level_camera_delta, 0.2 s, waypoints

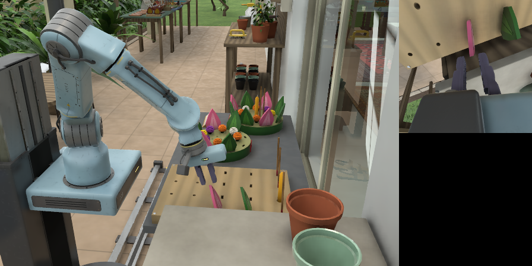R 9 529 894, 28 96 -4, 95 -28 -13, 20. Base. Camera 629, 0 40 92, 100 1 0

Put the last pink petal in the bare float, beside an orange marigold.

R507519498500499501500 B500500500
